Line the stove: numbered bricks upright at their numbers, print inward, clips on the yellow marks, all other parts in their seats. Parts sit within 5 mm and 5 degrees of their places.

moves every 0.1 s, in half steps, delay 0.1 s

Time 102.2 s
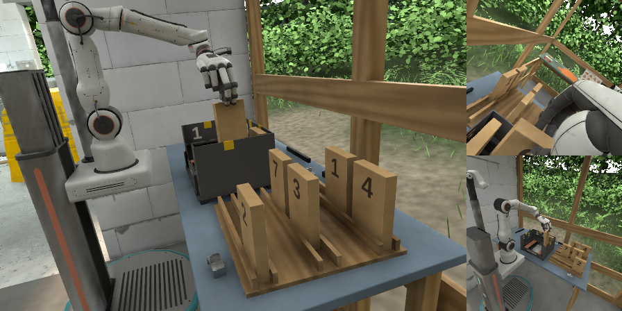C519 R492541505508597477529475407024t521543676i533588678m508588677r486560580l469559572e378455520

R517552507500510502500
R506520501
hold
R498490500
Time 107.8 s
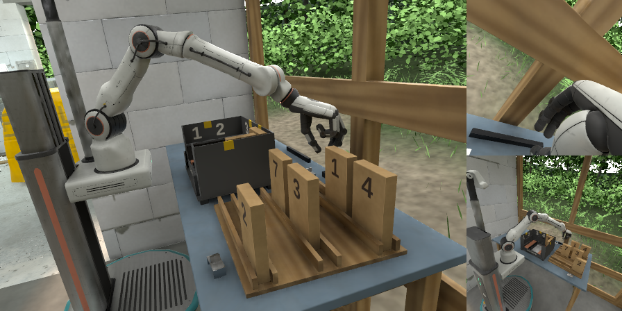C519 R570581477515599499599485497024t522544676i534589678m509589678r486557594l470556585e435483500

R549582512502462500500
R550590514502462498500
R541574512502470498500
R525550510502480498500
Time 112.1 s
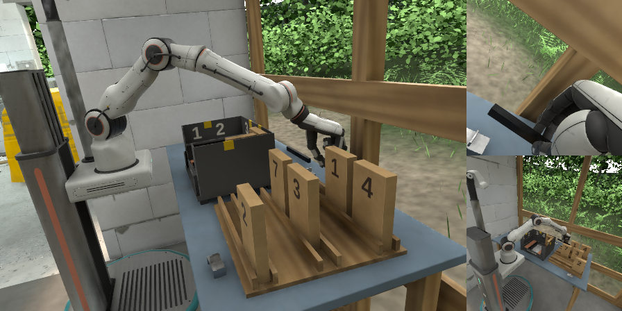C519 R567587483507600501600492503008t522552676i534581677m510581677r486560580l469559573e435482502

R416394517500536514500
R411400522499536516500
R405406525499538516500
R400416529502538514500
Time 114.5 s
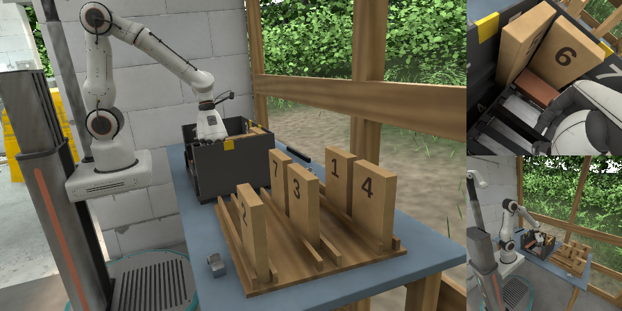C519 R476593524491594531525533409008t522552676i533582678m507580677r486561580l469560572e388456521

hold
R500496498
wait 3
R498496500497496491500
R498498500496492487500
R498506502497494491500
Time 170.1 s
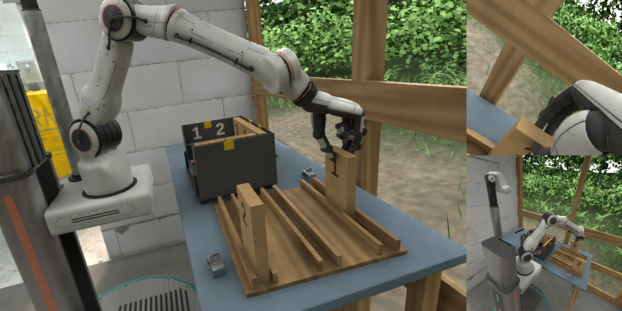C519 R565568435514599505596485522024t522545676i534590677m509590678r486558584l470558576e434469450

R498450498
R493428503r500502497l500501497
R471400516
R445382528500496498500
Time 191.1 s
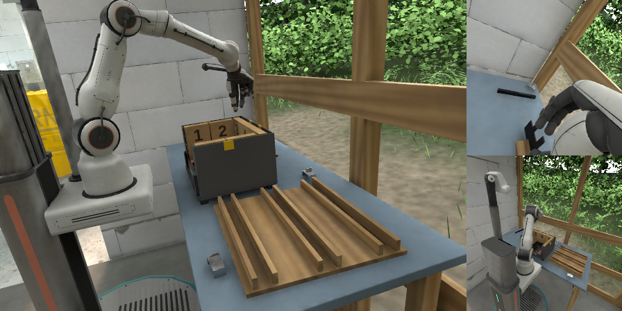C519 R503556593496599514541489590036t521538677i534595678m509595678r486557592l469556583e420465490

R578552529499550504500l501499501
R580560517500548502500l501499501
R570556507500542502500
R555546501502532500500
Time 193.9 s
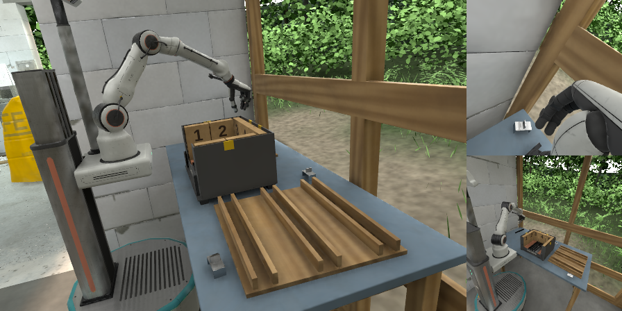C519 R501572684497599514576493564036t521538677i534595678m509595678r486557594l470555585e407475587

B500519500
B500509500
hold
hold
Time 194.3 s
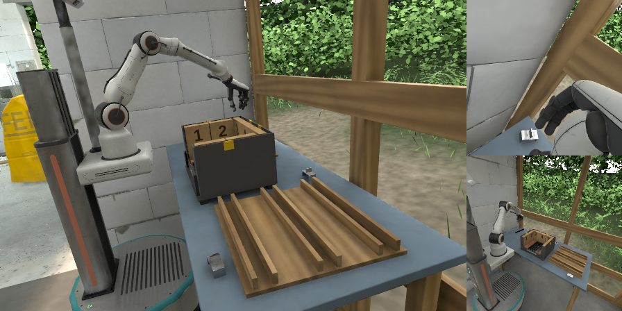C519 R500572689497599514576493564036t521538677i534595678m509595678r486557594l470555585e406475592

Rt500499500i500501500 B500500500
Rt500490502i499512503m499491495
Rt500472503i496527503m498474474
Rt500457501i492543500m499471451
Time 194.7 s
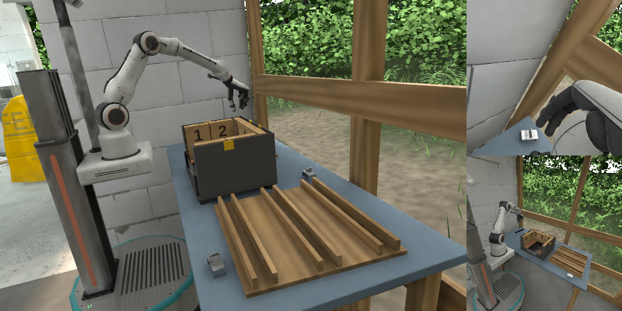C519 R500572689497599514576493564048t521526679i532609681m507582668r486557594l470555585e406475592

Rt501464498i493538496m501479442
Rt500474496i492523495m502492462
Rm501500482
Rm500500493
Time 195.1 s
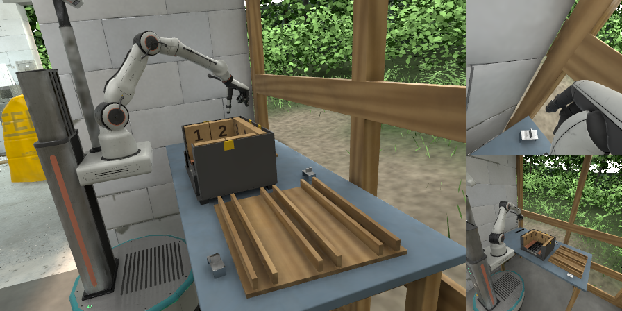C519 R500572689497599514576493564096t521486676i522646677m509562610r486557594l470555585e406475592

Rm500500496
hold
Rm500500499
R504502501500502500500t500509501i500496501
R519518507500510502500t500514501i500490501
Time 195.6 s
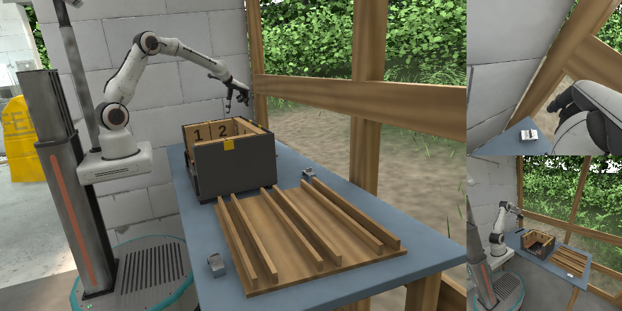C519 R501572689497599514576493564097t521485675i522646677m509562606r486557594l470555585e406475592

R536536516499520504500t500515501i500488501
R551550522501528504500t500513500i500491499
R560556528501536504500t500513500i500491499
R561566534501542506500t500514500i500489500
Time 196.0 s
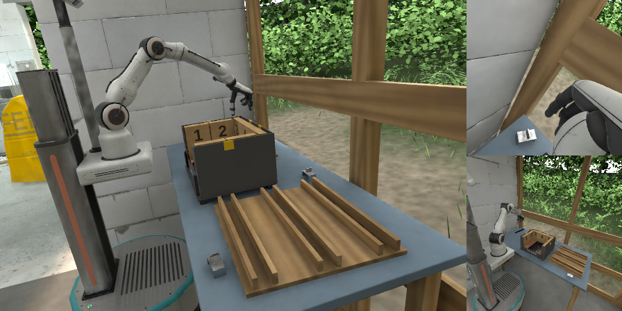C519 R509581693496599514586497551071t521504677i522631678m509562606r486557594l470555585e414486600

R554570541501542504500t500513500i500488500
R533560538502532500500t500511500i500488500
R512540528502522498500t500510500i500488500
R502518514t500509500i500488500
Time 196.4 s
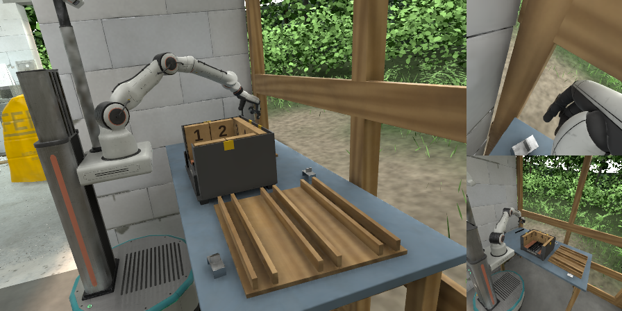C519 R519596701495599516596501526047t521520677i522616678m509562606r486557594l470555585e419501610

Rt500509500i500488500
Rt500509500i500488500
Rt500509500i499488500
Rt500510500i500488500
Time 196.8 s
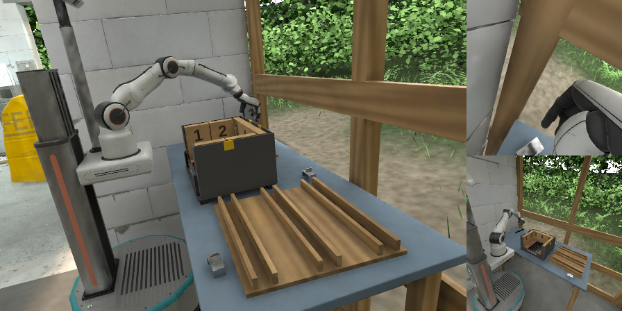C519 R519597702496599516597500524028t521531677i522601678m509562606r486557594l470555585e419502611

Rt500510500i500494500
Rt500504500i500494500
Rt500503500
R499508496502502500500i500497499
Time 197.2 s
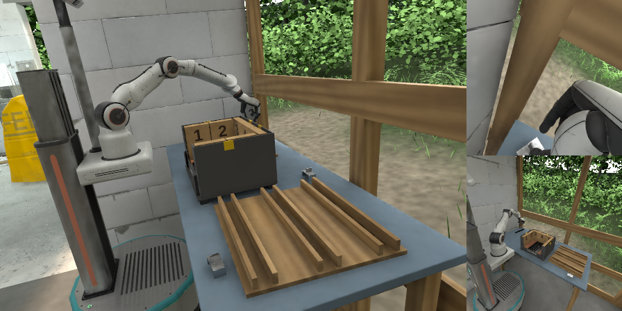C519 R519597703497599516597499524014t521541677i522591679m509562606r486557594l470555585e419502611

R497522491t501509498i501490497m500500497r500500498l500500498
R497534491t500502500i500499500m500501500r499500500l500500501
R498536498t500504499i500496499m500500499r500500499l500500499
R498532500t499497501i499504501m499500502r500500501l500500501
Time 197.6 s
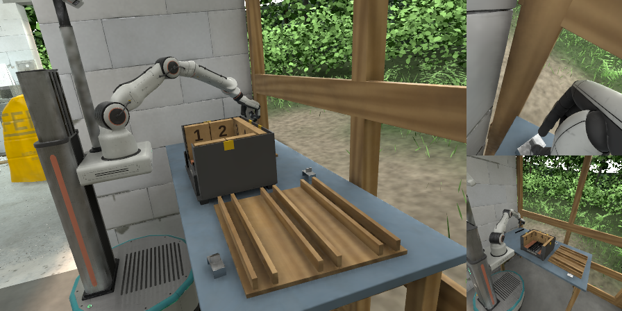C519 R519603702496598517597500523007t522546676i522586677m509562604r486557593l470555584e420504611

R498522500t499503501i500498501
R498510498
Rt500505500i501496500
Rt500506500i501494500
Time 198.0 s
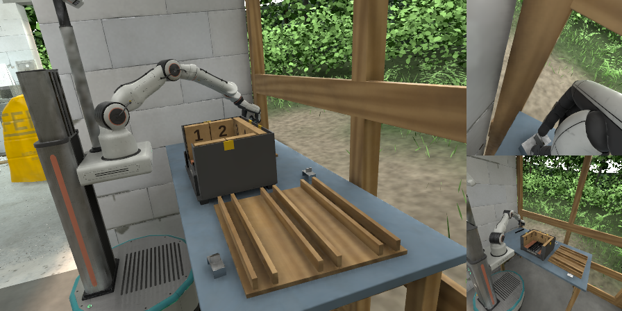C519 R519607702496598517597500523004t521548677i523584678m508562606r486557594l470555585e421505612

Rt500506500
Rt500505500i500495500
Rt500506500i499500500m501500500
Rt501512496i502487496m501500498r500500499l501500499
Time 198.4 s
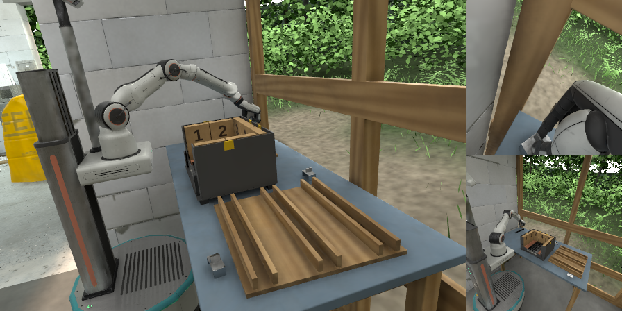C519 R519607702496598517597500523000t521553677i523580679m508562606r486557594l470555585e421505612

Rt502524491i504475490m501499495r500500496l501500496
Rt504531485i507466483
Ri506469484m500500495r500500496l501501496
Rt505531486i506468485m500500495r500500496l501501496
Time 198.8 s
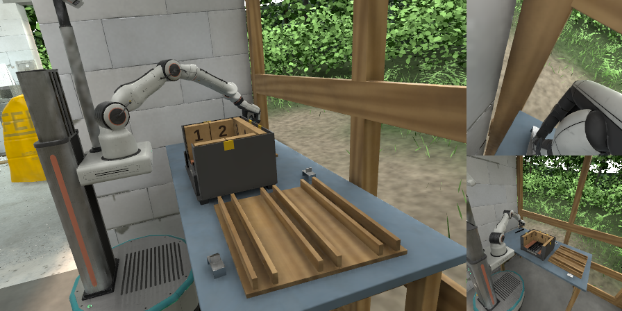C519 R519608702496598517597500523000t521557676i523576677m509561601r486557590l470556581e421506612

Rr500500496
Rm500500496r500501496l500501497
R494484489m500500496r500501496l500501497
R488468476
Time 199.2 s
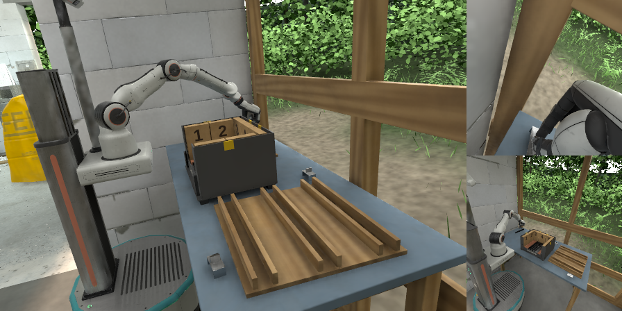C519 R519607702496598517597500523000t521557676i524575678m509561595r486557585l470557577e420504611

R478446450500506502500m500500496r499501496l500501497
R466432422499516504500
R459428402499528504500m500501497r499502498l500501498
R456434396497538506500
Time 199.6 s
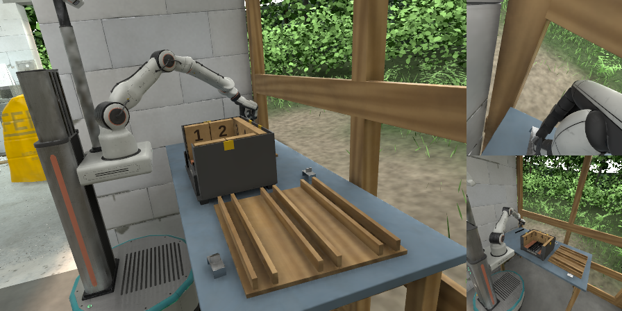C519 R513596689497598518599500514000t521557676i524575678m509562591r486558581l469558573e412486602

R456440394497542508500m500502498r500502499l500501499
R456442392496546510500
R456444392496548510500
R456446392496550510500
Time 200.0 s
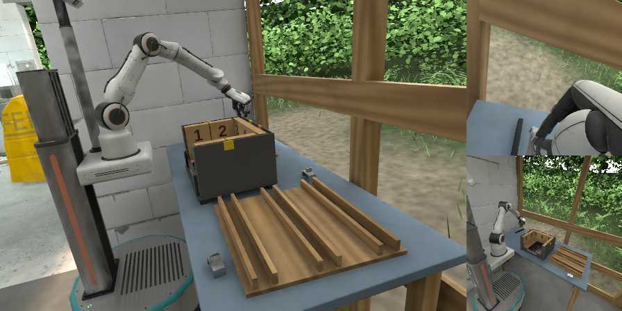C519 R504583666499598519598505482000t521557676i524575678m509564589r486560580l469560572e401471591

R455448388498552510500
R457450388498552510500
R457450388498554510500
R455450388500554510500
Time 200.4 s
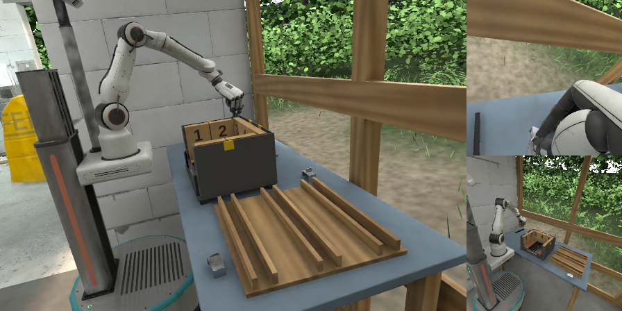C519 R494572643501598521583510446000t521557676i524575678m509564589r486560580l469560572e390463580

R453450387501552508500
R455452388501552508500
R455452386503550509500t506532486r499501499
R455454386503548507500
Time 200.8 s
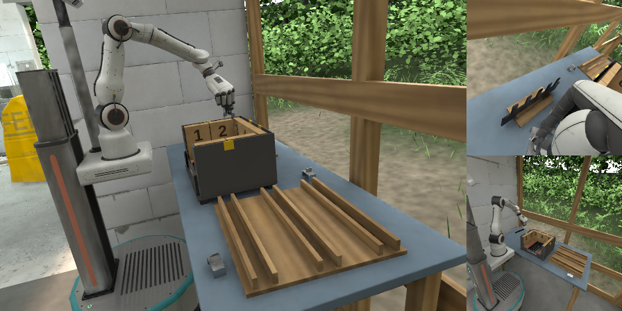C519 R485561619506597523555516418000t521557676i524575678m509564589r486560580l469560572e380457568

R453456385503548507500
R455460388503544507500
R456462384501536504500
R456466382499528504500
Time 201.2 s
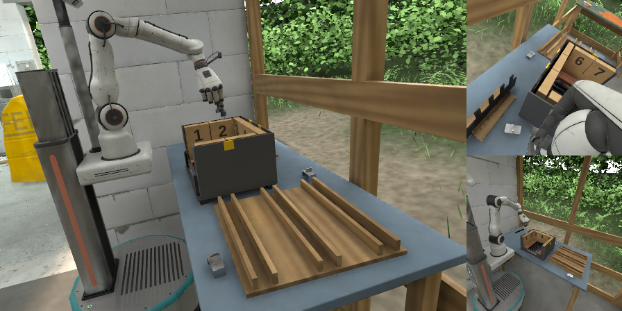C519 R475552594511596525525522406000t521557676i524575678m509564589r485561579l469560572e367455558

R456474380499518504500
R460484380
R470498398
R479510426
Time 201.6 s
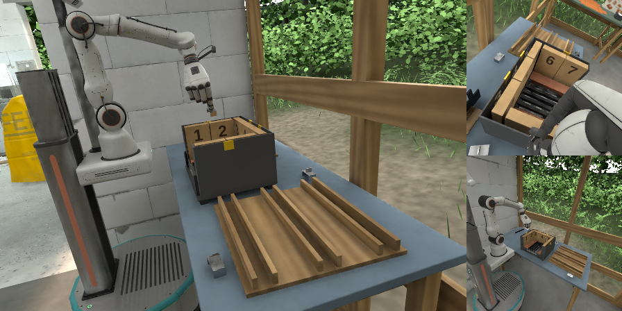C519 R466547569513596525515523404000t521557676i524575678m509564589r485561579l469560572e351456553

R488512458
R497504483
hold
hold
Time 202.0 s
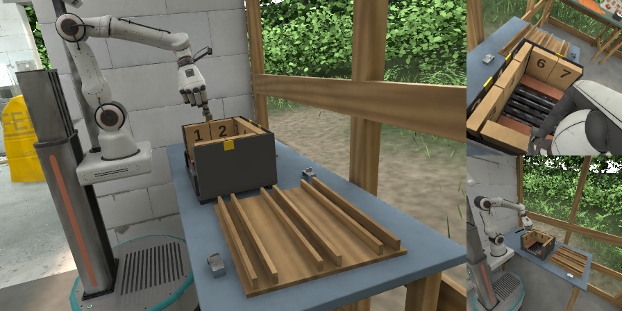C519 R464549561512596524515523404000t521557676i524575678m509564589r485561579l469560572e349456553

R500500500498500500500
hold
R500500500498502502500
R502502502495508505500t507532486
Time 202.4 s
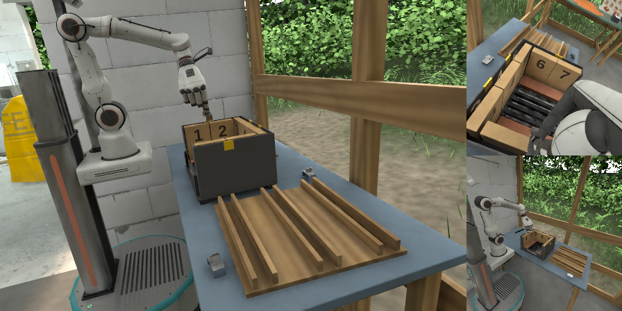C519 R464549561512597523515521403000t521557676i524575678m509564589r485561579l469560572e350456553

R504506503495510507500
R502514500
R500518500500502502500
R498518500
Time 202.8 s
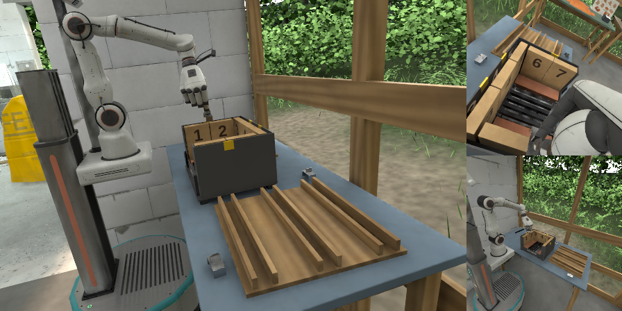C519 R465552562510598520509519402000t521557676i524575678m509564589r485561579l469560572e355455554

R500514502
R497508508498500498500
R494504513492500497500
R493506517481500495500
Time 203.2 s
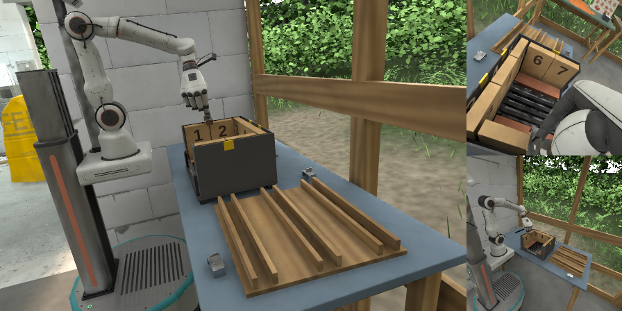C519 R464554563510598518509518402000t521557676i524575678m509564589r485561579l469560572e355455554

R495512517473500494500
R498522514477500492500
R499526506486500496500
R498514500494500499500
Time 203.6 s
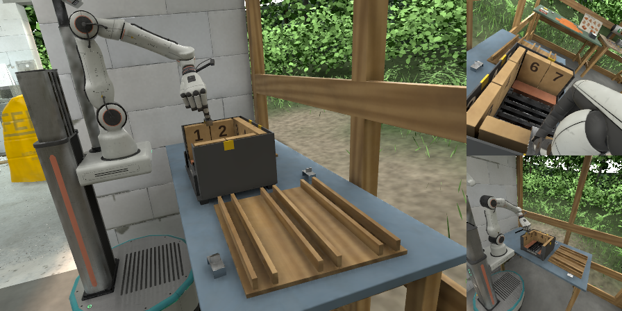C519 R464558565515599502509500400000t521557676i524575678m509564589r485561579l469560572e361455555

hold
hold
Rt507529488i505472487
R500498500t503513496i502487495
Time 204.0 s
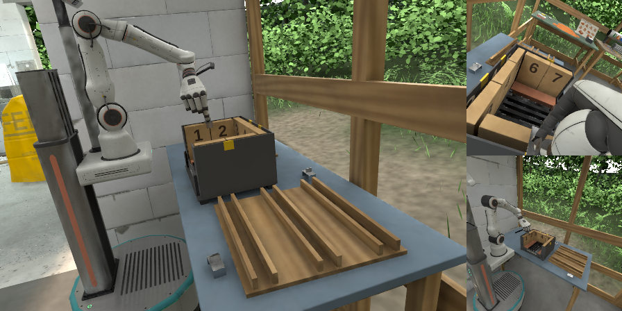C519 R464559565515599500509498400000t521557676i524575678m509564589r485561579l469560572e361455555

Rt500499500i501500500
R500498500i500501500
R500490498t500499500i500502500
R498480498t501499500i500502500
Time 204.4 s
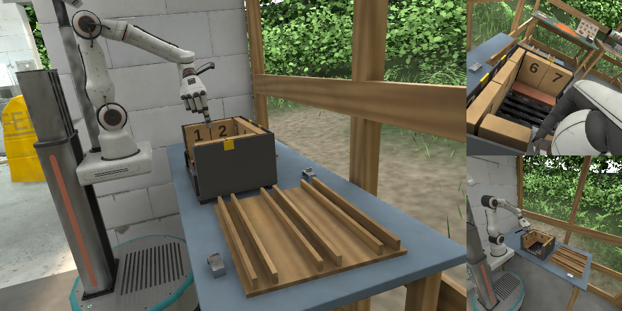C519 R464559565515599500509499400000t521554676i524577678m509564589r485561579l469560572e361455555

R498468500t501497500i500503500
R501464506500502500500t501494500i499506500m500498507r500498506l501498505
R512470536500514502500t500495500m500499506r500498505l500498504
R524482569499528504500i499504500m500499510r500498510l501497508
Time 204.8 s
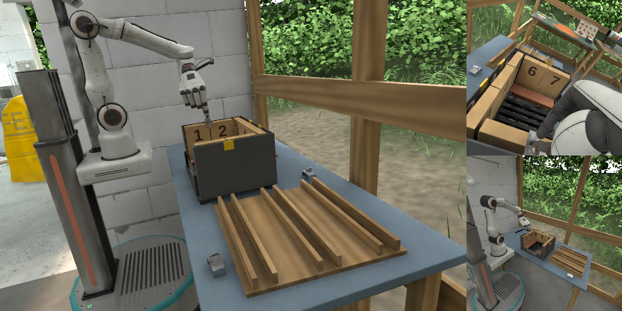C519 R464552566515599500507499400001t522550676i524582678m509562593r485559583l469558575e362455556

R533498588501536506500i499502500l500500505
R538512595501540508500t500499500m499501506r500500505l500501504
R543534584503544509500m500500503r500500503l501500502
R550556569505544507500m500500503r500500503
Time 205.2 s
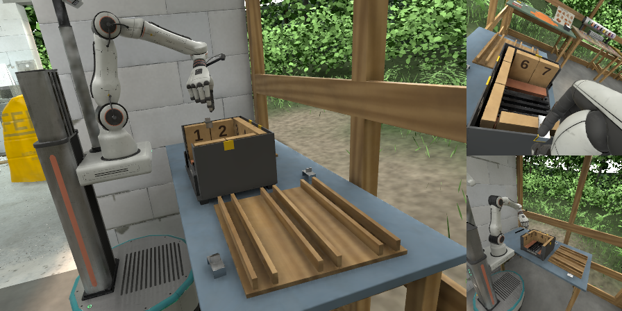C519 R471552585510599496479498402004t522548676i523585678m509563601r485558591l468558581e386459571

R555576547505544505500m500500503l501499501
R558590531505548505500r500499502l501499502
R556598515507550505500m500500502
R558606503509550506500
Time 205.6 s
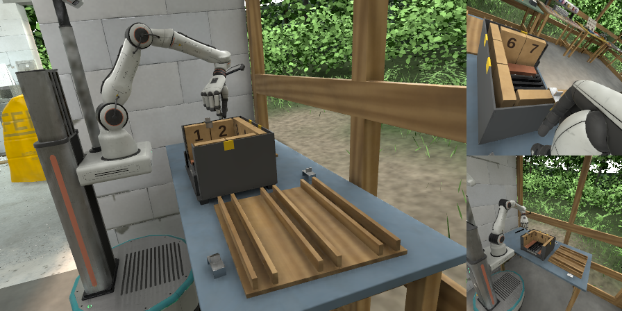C519 R483569595504600495446498416004t522548676i522585678m509562604r486557594l470556584e411474582

R556604495508544503500
R550600490508538501500
R536580490506528501500
R524554490
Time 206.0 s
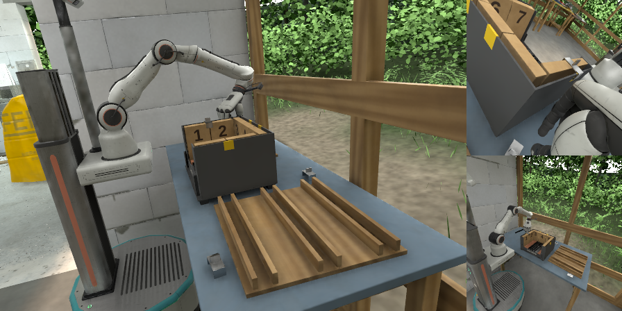C519 R494591594499600498423498437004t522548676i522585678m509562605r486557594l470556584e429491584

R513528494505504497500
R505510495503500496500
hold
hold
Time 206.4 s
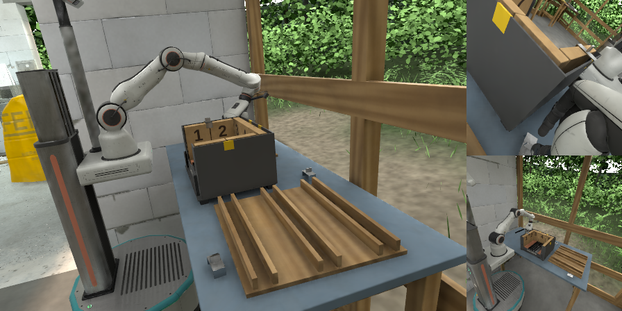C519 R497597593500600499421499439004t522548676i522585678m509562605r486557594l470556584e431493583

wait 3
R498500500
hold
hold
R498500500
R498512500
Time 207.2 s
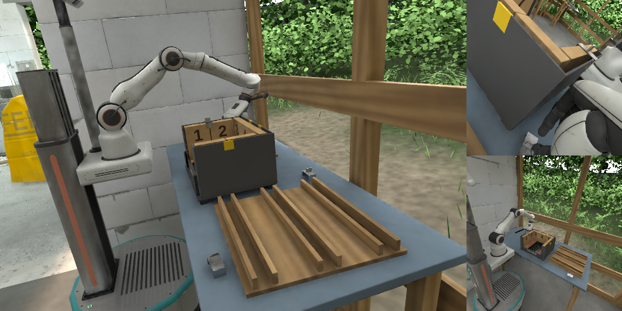C519 R497597594500600499421499439004t522548676i522585678m509562605r486557594l470556584e431493584

R496524501502500502500
R496532499
R498534498t500501500i500498500
R498530498t500503500i500496500
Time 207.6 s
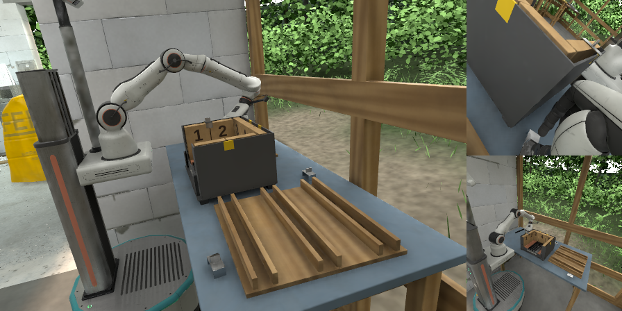C519 R496603594499600499421499439004t522548676i522585678m509562605r486557594l470556584e433497584

R498520498
R498508500500500498500t499503500i500496500
Rt499503500i500496500
Ri501496500
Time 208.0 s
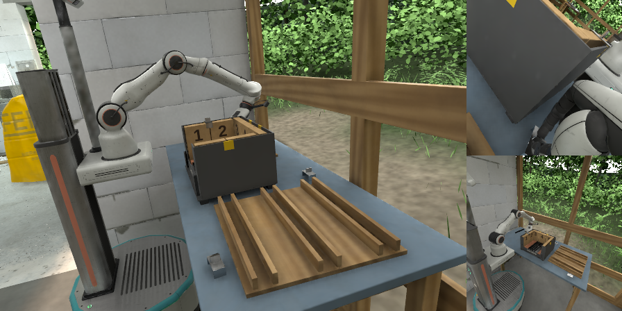C519 R496607594499600499421499439000t521551676i523580678m509562605r486557594l470556584e433497585

Rt500503500i500495500
R500498498t500503500i500495500
Rt500503500i500499500
Rt501505498i501493497m500500499r500500499
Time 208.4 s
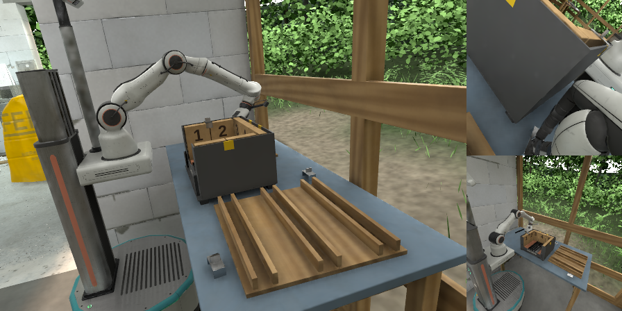C519 R496607594499600499421499439000t521554677i523576679m509562605r486557594l470556584e433497584

Rt502518493i503481492m500500496r500500496l500500497
R498496500500498500500t504529488i506470486m500499495l501500496
R495478507500492500500t504532486i506468484m500500495r500500496l501501496
R493456519500482500500m500500495r500500496l501501496
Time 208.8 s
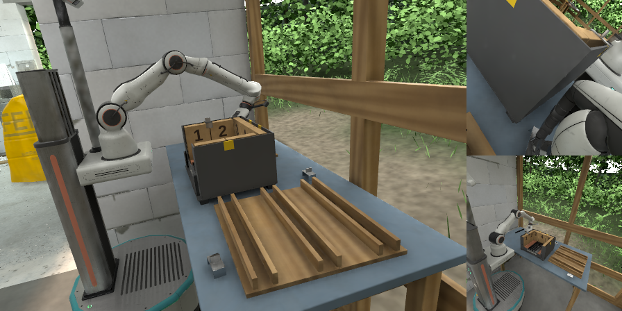C519 R496606594499600499422499438000t521556676i523574678m509562601r486557591l470556581e432497585

R491422529498468502500t504531487m500500496r500500496
R488394535495454503500m500500496r500501496l500501497
R489380529496446501500m500500496r500501496l500501497
R491378517496444501500m500500496r500501496l500501497
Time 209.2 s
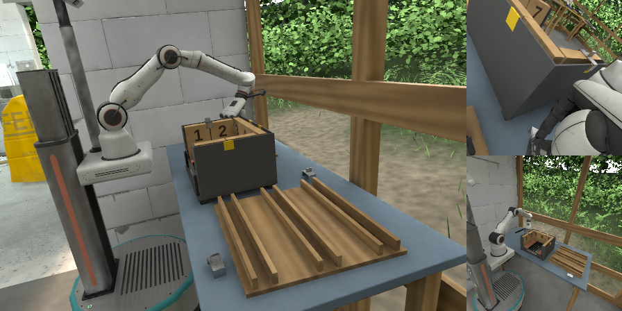C519 R494588601498600498442497419000t521556675i524574678m509562595r486557586l470557577e422486588

R494382497494444501500m500500496r500501496l500501497
R497390481494444501500
R501396466494444501500m500501497r500502498l500501498
R504400452494444501500
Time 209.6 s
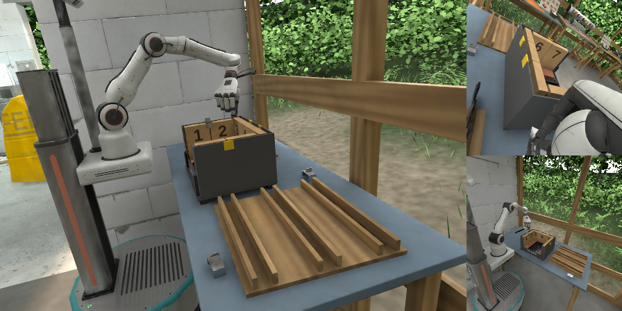C519 R494563600499600495481495402000t521556675i524574678m509562591r486558581l469559573e408472583

R505410440492444499500
R507418430494444497500t505530487m500501499r499502499
R508426424494444497500
R509432418494444497500
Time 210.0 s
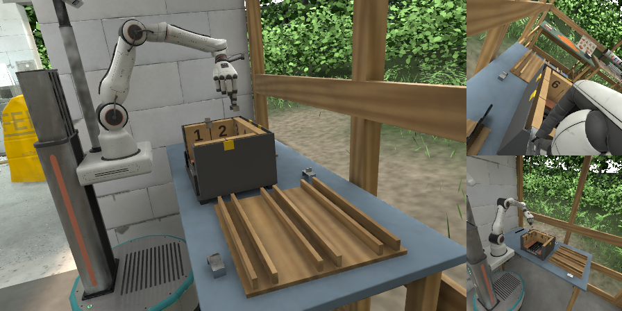C519 R496544586503600492524491403000t521556675i524574678m509564589r486561580l469559572e390461571

R510438414495444495500
R510440410495444495500
R511444407497444493500
R511450405497444493500
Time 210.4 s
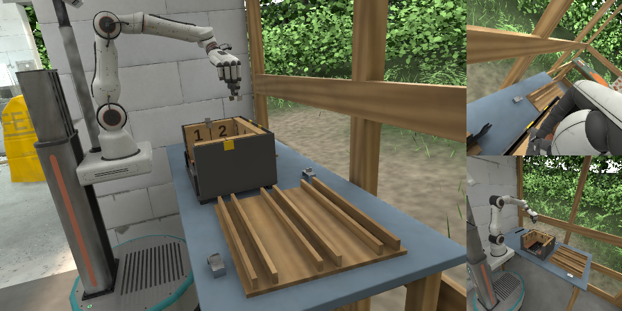C519 R498531568508599491563488423000t521556675i524574678m509564589r486561580l469559572e370455559

R511460403497446493500
R513470405499450494500
R514486413499456494500
R514500423499462494500
